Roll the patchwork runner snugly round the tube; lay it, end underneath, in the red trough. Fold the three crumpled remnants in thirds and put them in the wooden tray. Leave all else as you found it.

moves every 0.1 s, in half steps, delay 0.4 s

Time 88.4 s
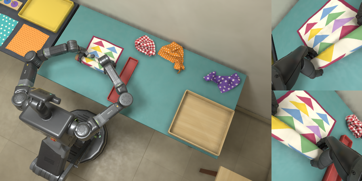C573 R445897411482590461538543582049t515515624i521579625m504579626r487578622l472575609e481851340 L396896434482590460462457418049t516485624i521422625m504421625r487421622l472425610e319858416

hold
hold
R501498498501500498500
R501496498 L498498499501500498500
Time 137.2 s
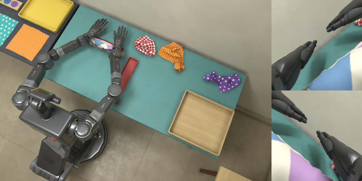C573 R467898477512586550519448583030t556604575i527643597m504654602r483645598l460622585e463857354 L430898495531586540449551431029t556396574i527357597m504347602r482355598l461377586e339860412

hold
R498498495 L498498495
hold
hold
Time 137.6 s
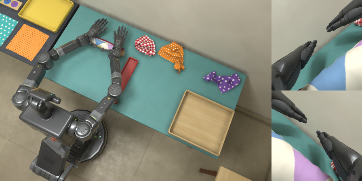C573 R467897477512586550519448583030t556604575i527643597m504654602r483645598l460622585e463857354 L430898495531586540449551431029t556396574i527357597m504347602r482355598l461377586e339860412

hold
R502494492500502500500 L493492496500498500500
R506490485 L487488495
R509486475500504500500 L478482490500496500500
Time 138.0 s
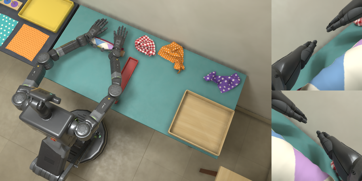C573 R467897477512586550519448583030t556604575i527643597m504654602r483645598l460622585e463857354 L430898494531586540449551431029t556396574i527357597m504347602r482355598l461377586e339860412

R506484467500506500500 L473482483500494500500
R499488459 L469486472
R491492450 L469490461
R481496442e542506459 L468494449502500501500e443512506
R475496437 L469498440e442512503
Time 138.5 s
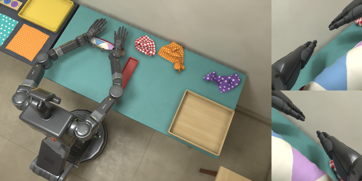C573 R468896475513586550520448583030t556604575i527643597m504654602r483645598l460622585e466857352 L428896494530586541450551430029t556396574i527357597m504347602r482355598l461377586e335860413

R468500433 L468500433500500500500e444514499
R468500433 L468502433e447514497
R469502436 L469502436
R472506442 L472504442
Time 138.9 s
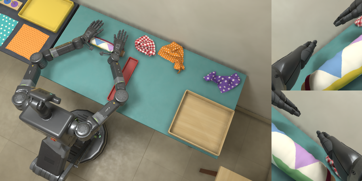C573 R467895466514585550522448583030t556604575i527643597m504654602r483645598l460622585e475859344 L422894487530586542451551429029t556396574i527357597m504347602r482355598l461377586e325862414

R477512454 L478510452
R483514464 L483514464
R487520473 L489520474
R491520479 L491522479
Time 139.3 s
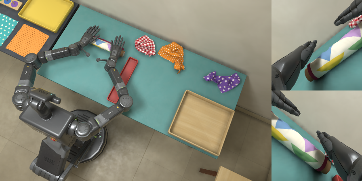C573 R461895453514585550522448583030t556604575i527643597m504654602r483645598l460622585e482861336 L416895474530586542451552430029t556396574i527357597m504347602r482355598l461377586e313865414

R492520485 L493520483
R495518488 L494516486
R494514490e498504499 L496514491
R497510494 L497510494
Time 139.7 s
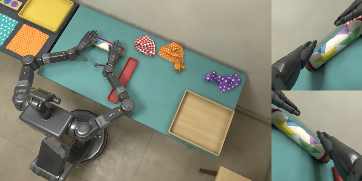C573 R458898445514586550522448583030t556604575i527643597m504654602r483645598l460622585e484865331 L412898467530586542451552429029t556396574i527357597m504347602r482355598l461377586e308868412

hold
R499502497
R499498497
hold
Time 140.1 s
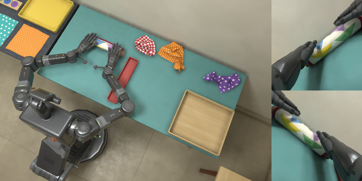C573 R456902443514586550522448583030t556604575i527643597m504654602r483645598l460622585e484867329 L411902464530586542451551429029t556396574i527357597m504347602r482355598l461377586e307871411

hold
hold
hold
R500496500
L500498500
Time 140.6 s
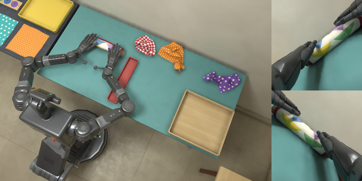C573 R456903442513586550522448583030t556604575i527643597m504654602r483645598l460622585e484867329 L411903464530586542451551429029t556396574i527357597m504347602r482355598l461377586e307871411

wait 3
R497498496 L499496497
R497498494 L498496492 B502500500
R495498488 L493498487 B505500500
R492498485 L492500485 B508499501
R491500479 L490500481 B511499501
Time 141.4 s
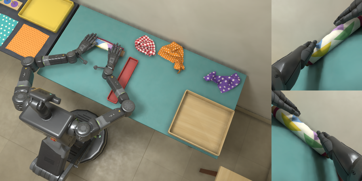C573 R456903442513586550522448583030t556604575i527643597m504654602r483645598l460622585e484867329 L411903464530586542451551429029t556396574i527357597m504347602r482355598l461377586e307871411

R488498476500502500500 L490498476e487496500 B513499501
R487498473 L487496473 B514499501
R485496469 L487496470 B514499501
R486498467 L485496469 B514499501
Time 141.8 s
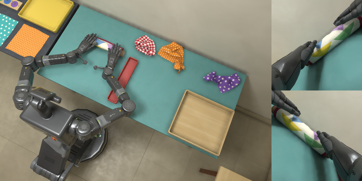C573 R456903442513586550522448583030t556604575i527643597m504654602r483645598l460622585e486867330 L411903464530586542451551429029t556396574i527357597m504347602r482355598l461377586e307872412

R485496469 L485498469500502500500 B514499501
R487498470e506498489 L486498472 B514498501
R487498473e507496490 L487498473 B513498500
R488498476 L488496476 B512499500
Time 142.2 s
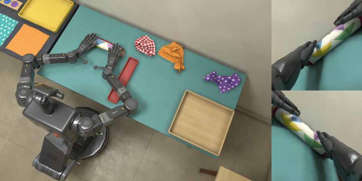C573 R456903443514586550522448583030t556604575i527643597m504654602r483645598l460622585e490868333 L412903464529586542451551429029t556396574i527357597m504347602r482355598l461377586e306872417

R489498478 L491498479 B510500501
R491498484 L492498485 B507500501
L494498490 B504500500
R497498494
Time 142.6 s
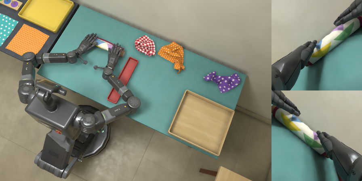C573 R457903442514586550522448583030t556604575i527643597m504654602r483645598l460622585e494868335 L412902464530586542451551430029t556396574i527357597m504347602r482355598l461377586e306872420

hold
R499498497
hold
hold
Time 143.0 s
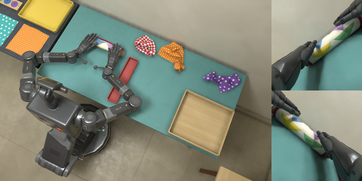C573 R456903442514586550522448583030t556604575i527643597m504654602r483645598l460622585e496869337 L412903464530586542451551429029t556396574i527357597m504347602r482355598l461377586e305873423

R500502500 L498502499
R500506500 L498508499
R500508500 L498514499
R500508500 L500516500
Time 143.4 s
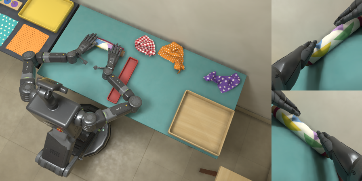C573 R456903442514586550522449583030t556604575i527643597m504654602r483645598l460622585e496869337 L411903464530586542451551429029t556396574i527357597m504347602r482355598l461377586e305873423

R500506500 L500514500
L500512500
R498502499 L499510497
R499502497 L499508497
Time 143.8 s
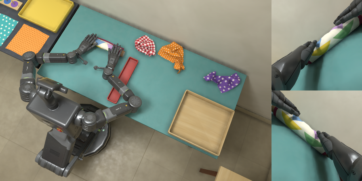C573 R457904442514586550522449583030t556604575i527643597m504654602r483645598l460622585e496870337 L411905464529586542451551429029t556396574i527357597m504347602r482355598l461377586e305874422

R499504497 L499508497
R501502498 L498508499
hold
Ll500501501
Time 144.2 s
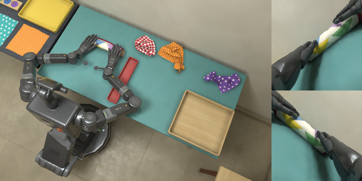C573 R456906443514586550522449583030t556604575i527643597m504654602r483645598l460622585e496870337 L411908464530586542451551429029t556396574i527357597m504347602r482355598l461377585e305875422

R498500499
hold
hold
R501498498 Li500500501l499502502
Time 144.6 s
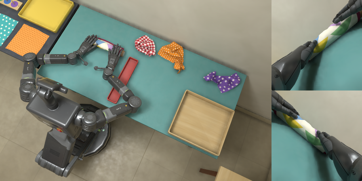C573 R457906442514586550522448583030t556604575i527643597m504654602r483645598l460622585e495871337 L411909464530586542451552430029t556396574i527357596m504347602r482355597l460376584e305876421

hold
hold
L499502497i500502503
Ll500502502
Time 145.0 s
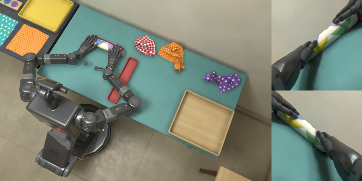C573 R457906442514586550522449583030t556604575i527643597m504654602r483645598l460622585e495871337 L411909464530586542451552430029t556396574i527356596m504347602r482355597l460376584e305876421

Li501502503
R499498502 L500502500i501502502l500502502
R502500505 L503504504l500502503
R502500508 L502504508499500502500l500501502
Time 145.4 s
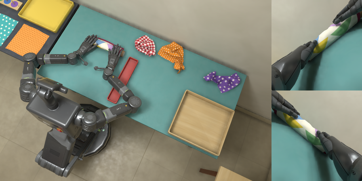C573 R457907442514586550522449583030t556604575i527643597m504654602r483645598l460622585e495871337 L411908464530585543451552430030t556396574i527354595m504347602r482355598l460377585e305876421

R504500509 L504504509
R505498512 L505504512
R505498512 L505504512
R505498512 L505502512i500501499l500499499
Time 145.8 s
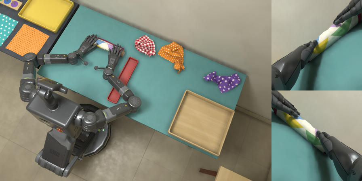C573 R457907443514586550522449583030t556604575i527643597m504654602r483645598l460622585e495871337 L412908465530585543451552430030t556396574i527355595m504347602r482355598l460378586e306876421

R505500512 L505502512i500501499l500499498
R507500513 L505504512i501500498
R505498512 L505504512t499500502i501499496
R506498510 L505504512i501498495
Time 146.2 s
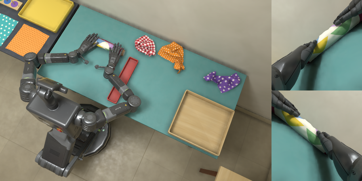C573 R458907446514586550522449583030t556604575i527643597m504654602r483645598l460622585e495871338 L413908467530585543451552430029t556396574i527356597m504347602r482355598l460379587e307876422

R507500513 L505502512i500498496
R507500513 L505502512t501502503i499500501
R505500512 L504502514t501502503
R505500512 L504504514t501502503
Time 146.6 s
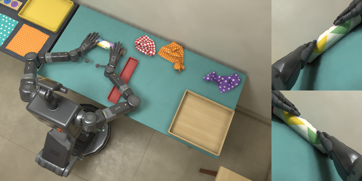C573 R459907448514586550522448583030t555604574i527643597m504654602r483645598l460622585e494871339 L414908470530585542451552430028t555395573i527357597m504347602r482355598l460378585e308876422

R505500512 L505504512t502503503
R507502513 L505504512
R507500513 L505504512t501503504
R508500511t500499502 L505504512
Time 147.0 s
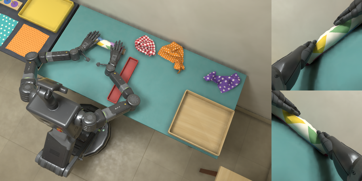C573 R460907451513586550522448583029t556604574i527643597m504654602r483645598l460622585e493871341 L415907472531585542451552430028t555395573i527356596m504347602r482355598l460378585e310876423

R508500511 L505504512
R505500512 L505504512
R505502512t501498502 L506504514
R505502512 L506504514
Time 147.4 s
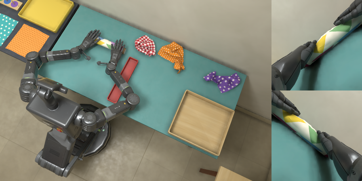C573 R462907453513586550522448583029t556605573i527643597m504654602r483645598l460622585e493871342 L416907475531585542451552430029t555396574i527357597m504347602r482355598l460378585e311875423

R506502510t500498502 L505504512
R506502510 L505502512
R506502510 L505502512
R507502513 L505504512
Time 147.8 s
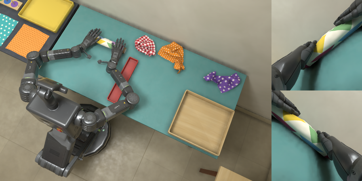C573 R463907456513585550522448583030t556604574i527643597m504654602r483645598l460622585e492871343 L418907478531585542451552430029t555396575i527357597m504347602r482355598l460378585e313875424

R507502513t500499502 L505504512
R505502512 L507504513t501501501
R505502512t500500502 L506504514
R507502513 L504504514
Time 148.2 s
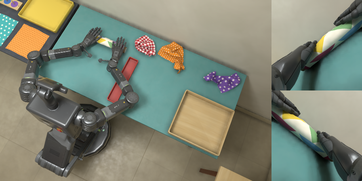C573 R464907458513586550522448583030t555603574i527643597m504654602r483645598l460622585e491870345 L419906480531585542451552430030t555397575i527357597m504347602r482355598l460378585e315874424

R508502511 L505504512
R508502511 L505502512
R508502511 L505502512t501501501
R508502511 L505502512
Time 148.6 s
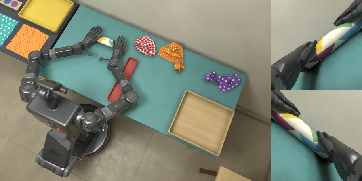C573 R465906461513586550522448583030t555604575i527643597m504654602r483645598l460622585e490870346 L420906483530585542451552430030t555397575i527357597m504347602r482355598l460378585e316874425

R508502511 L505502512
R509500509 L506502510
R507500508 L504502509t501501500
R506502506 L503502506
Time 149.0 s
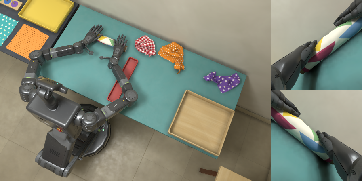C573 R466906464513586550522448583030t556604575i527643597m504654602r483645598l460622585e489870348 L421906485530586542451552430030t556397575i527357597m504347602r482355598l460378585e318873425

R503500504500500500500t498500500 L503502504
R502500501
Rt499500500 Lt501500500
Lt499500500
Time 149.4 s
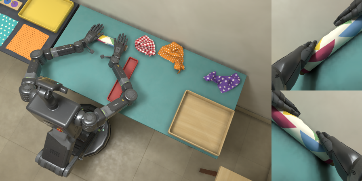C573 R467906466513586550522448583030t556603575i527643597m504654602r483645598l460622585e488869349 L422906488530586542451552430029t555396575i527357597m504347602r482355598l460378585e320873426

Rt501500500
Lt498500501
R501496498t501500500 Lt499500501
Lt498500501
R501492498
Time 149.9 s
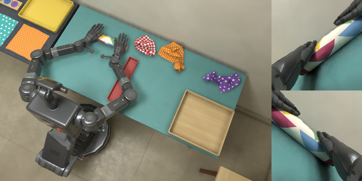C573 R468906466513586550522448583030t555604574i527643597m504654602r483645598l460622585e488869350 L423906488530586542451552430029t553396574i527357597m504347602r482355598l460378585e321873426

R498488499
R497480501500500500500
R496474500497500501500
R493468501492502502500 Lt501500500
R491462504485504503500
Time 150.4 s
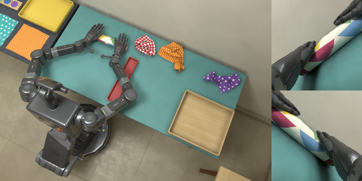C573 R468905466513586550522449583030t556604574i527643597m504654602r483645598l460622585e488869350 L423906488530586542451552430028t551395574i527357597m504347602r482355598l460378585e321873426

R487456507481504506500
R486452506478502507500
R484454505478504507500 Lt499500501
R480454507478504507500e480450537
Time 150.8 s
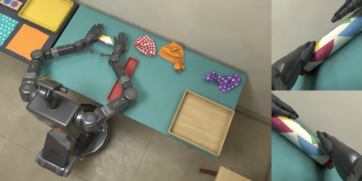C573 R467901467513588547523452584030t556604574i527643597m504654602r483645598l460622585e489866351 L423906488530586542451552430028t551395574i527357597m504347602r482355598l460378585e321873426

R479460509478506507500
R476462510478506507500 Lt500500501
R474468511481508506500
R474468511481510506500 Lt500501501
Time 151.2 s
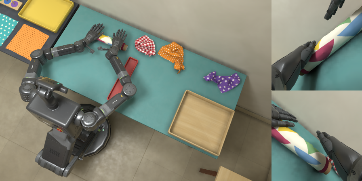C573 R464892468510594533527465590030t556604575i527643597m504654602r483645598l460622585e487857356 L423906488530586542451552430028t551395574i527357597m504347602r482355598l460378585e321873426

R474472511483510507500
R476474510483508507500 Lt500501501
R480480507486506504500
R485484503491504504500 Lt499500500
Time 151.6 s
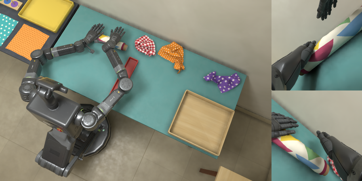C573 R459886469507598519533480592030t556604575i527643597m504654602r483645598l460622585e481849364 L423906488530586542451552430028t552395574i527357597m504347602r482355598l460378585e321873426

R490490502495502502500 Lt499500500
hold
R499496497500500500500 Lt501500501
hold
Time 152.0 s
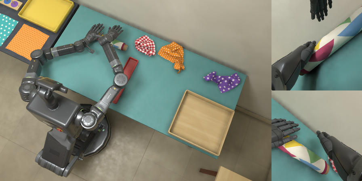C573 R455882471504600508538491592030t556604575i527643597m504654602r483645598l460622585e473845370 L423906488530586542451552430028t551395574i527357597m504347602r482355598l460378585e321873426

R501498498 Lt500500501
hold
Lt500501500
hold
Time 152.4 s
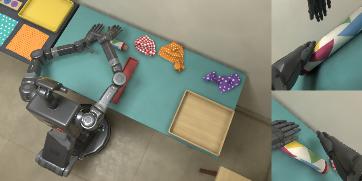C573 R454881471503600506539493592030t556604575i527643597m504654602r483645598l460622585e471843372 L423906488530586542451552430028t551395574i527357597m504347602r482355598l460378585e321873426

Rt510492504i499495505m500497502
Rt523467520i497488512m500490509r501495506l501499502 Lt500500501
Rt514438538i495473522m500470519r502486513l504496506 Lt498499501
Rt479416544i496473519m500468517r504470520l508489512 Lt498500501
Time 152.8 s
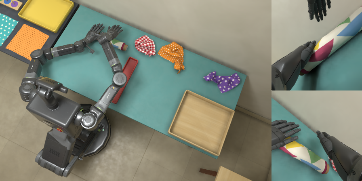C573 R454881471503600506539493592030t556604575i527643597m504654602r483645598l460622585e471844372 L423906488530586542451552430028t551395574i527357597m504347602r482355598l460378585e321873426

Rt441416529i497481512m500471512r504476515l509488512 Lt500501501
Rt446446511i499487506m500481505r502483508l508487510
Rt469472498r501489504 Lt501501501
Rt490490497 Lt500500501
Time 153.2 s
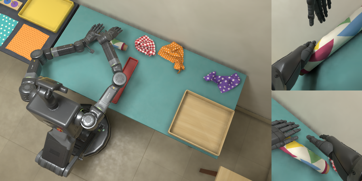C573 R454881471503600506539493592054t576559603i523624615m504632618r484634608l462620589e471844372 L423906488530586542451552430028t551395574i527357597m504347602r482355598l460378585e321873426

Rt496496498l501499501
hold
Rl500499501 Lt500501500
hold
